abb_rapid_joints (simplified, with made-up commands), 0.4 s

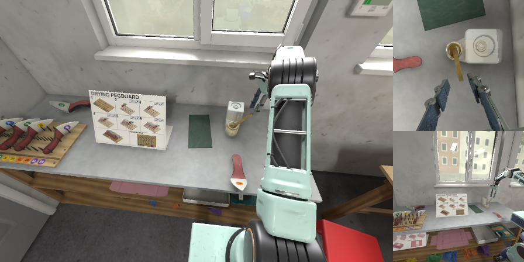R joints 5 59 -16 51 23 75 61, 677 -96 201, -1 15 -99, 99 14 1, 46. Torso joints 408. Base. Head 6 49. Camera -2 143 762, 66 7 -75, 10 -99 0
MoveAbsJ [5.0,59.1,-16.3,51.4,23.0,74.8,60.9], v10, fine, tool0;
g_MoveTo 45.7;
Set_torso [408.5];
Set_base [0.0,0.0,0.0];
Set_head [5.8,48.8];

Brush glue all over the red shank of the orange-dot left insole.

MoveAbsJ [5.1,63.4,-16.0,46.0,22.5,77.1,61.2], v60, fine, tool0;
g_MoveTo 36.7;
Set_head [5.6,48.7];
